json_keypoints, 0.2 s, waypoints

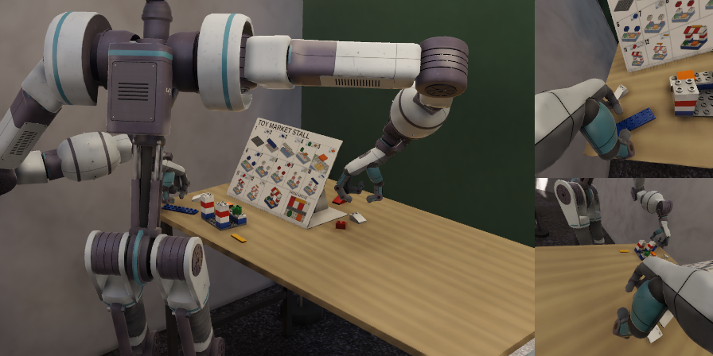R 332 -516 122, -12 -2 -99, 2 100 -2, 23, tips 24 28 133, 25 89 135, 9 54 93. L 478 98 36, -6 -10 -99, -96 29 3, 22, tips 24 -28 133, 25 -88 135, 9 -55 93. Base. Camera -1552 -538 826, 94 15 -32, 16 -99 0
{"right": {"points": [346.7, -513.0, 241.1, 331.6, -537.4, 122.6, 332.3, -493.9, 121.5], "thumb": [24.4, 27.7, 133.2], "index": [24.9, 88.9, 134.9], "middle": [8.9, 54.2, 92.8]}, "left": {"points": [485.5, 109.2, 155.3, 458.0, 103.8, 36.7, 498.5, 91.3, 35.4], "thumb": [24.3, -28.3, 133.5], "index": [25.3, -87.6, 134.8], "middle": [8.8, -54.6, 92.7]}, "base": [0.0, 0.0, 0.000]}

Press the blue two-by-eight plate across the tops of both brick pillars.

{"right": {"points": [346.6, -512.9, 241.2, 331.4, -537.3, 122.6, 332.1, -493.8, 121.6], "thumb": [24.2, 27.9, 133.8], "index": [24.7, 88.9, 134.8], "middle": [8.9, 54.5, 92.5]}, "left": {"points": [489.3, 102.8, 142.8, 461.6, 97.4, 24.2, 502.4, 84.9, 22.9], "thumb": [24.4, -28.3, 133.5], "index": [25.3, -87.5, 134.9], "middle": [8.9, -54.6, 92.8]}}
